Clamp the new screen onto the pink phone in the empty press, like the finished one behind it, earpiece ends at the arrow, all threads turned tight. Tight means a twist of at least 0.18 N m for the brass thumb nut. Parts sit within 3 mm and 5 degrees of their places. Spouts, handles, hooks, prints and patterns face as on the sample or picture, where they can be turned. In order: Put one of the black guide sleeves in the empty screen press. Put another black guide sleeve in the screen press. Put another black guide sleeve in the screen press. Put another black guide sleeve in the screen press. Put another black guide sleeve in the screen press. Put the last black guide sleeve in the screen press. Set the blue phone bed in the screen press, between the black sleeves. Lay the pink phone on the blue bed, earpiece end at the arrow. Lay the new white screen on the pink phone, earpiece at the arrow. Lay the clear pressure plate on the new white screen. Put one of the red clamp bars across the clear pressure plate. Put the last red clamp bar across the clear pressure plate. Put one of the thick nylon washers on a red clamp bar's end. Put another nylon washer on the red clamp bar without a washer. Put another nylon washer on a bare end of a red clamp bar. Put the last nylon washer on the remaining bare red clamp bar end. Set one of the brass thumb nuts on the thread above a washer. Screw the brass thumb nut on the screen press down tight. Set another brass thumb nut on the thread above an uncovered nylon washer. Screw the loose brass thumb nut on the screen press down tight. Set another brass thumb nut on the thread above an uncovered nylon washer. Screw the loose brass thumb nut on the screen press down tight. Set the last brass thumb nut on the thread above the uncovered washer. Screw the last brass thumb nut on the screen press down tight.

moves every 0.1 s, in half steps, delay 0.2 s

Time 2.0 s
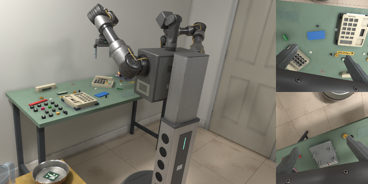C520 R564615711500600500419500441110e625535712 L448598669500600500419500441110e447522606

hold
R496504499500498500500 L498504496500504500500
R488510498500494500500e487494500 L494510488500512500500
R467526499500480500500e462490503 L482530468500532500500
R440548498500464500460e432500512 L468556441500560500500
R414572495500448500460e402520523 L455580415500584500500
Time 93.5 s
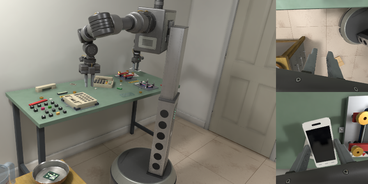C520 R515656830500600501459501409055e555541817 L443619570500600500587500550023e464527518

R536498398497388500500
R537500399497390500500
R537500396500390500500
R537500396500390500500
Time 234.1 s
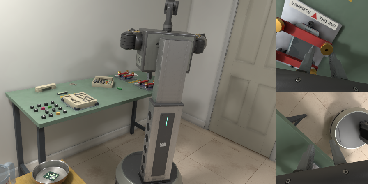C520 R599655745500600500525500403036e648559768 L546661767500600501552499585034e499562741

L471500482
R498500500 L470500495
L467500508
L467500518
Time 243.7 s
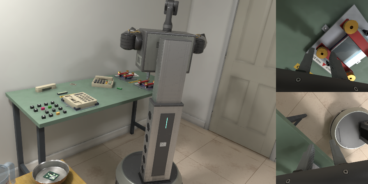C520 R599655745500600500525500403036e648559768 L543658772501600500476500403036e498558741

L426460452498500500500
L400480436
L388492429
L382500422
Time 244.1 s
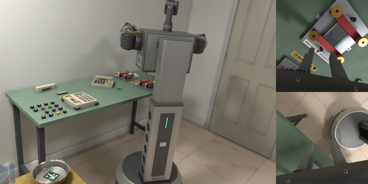C520 R599655745500600500525500403036e648559768 L530649764500600500475500403036e482550740

L384500422
L382500422
L384500424
L384502424
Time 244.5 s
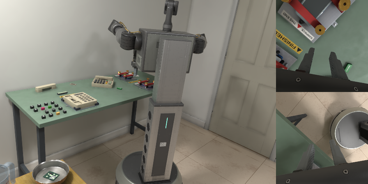C520 R599655745500600500525500403036e648559768 L507649749500600500475500403036e457548733

L382502422
L382500422
L384500424e396496414
L394500429
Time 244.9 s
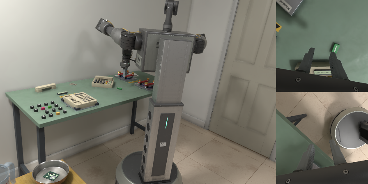C520 R599655745500600500525500403036e648559768 L484650733500600500475500403036e434548720

L408500438e411518407
L438500456
L463500476
L486500493
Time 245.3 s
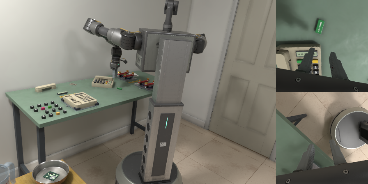C520 R598655744500600500525500403036e648559768 L465650721501600500476500403036e416550702

hold
L500500500
hold
hold
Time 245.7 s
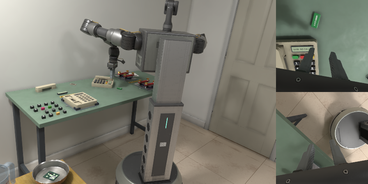C520 R599655745500600500525500403036e648559768 L464650720500600500475500403036e415550700

hold
hold
hold
hold
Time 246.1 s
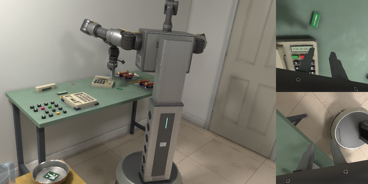C520 R599655745500600500525500403036e648559768 L463650720500600500475500403036e415550700

hold
hold
hold
hold
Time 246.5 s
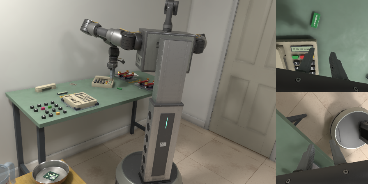C520 R599655745500600500525500403036e648559768 L463650720500600500476500403036e415550700

hold
hold
hold
hold
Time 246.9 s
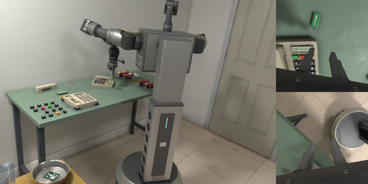C520 R599655745500600500525500403036e648559768 L463650720500600500475500403036e415550700

done
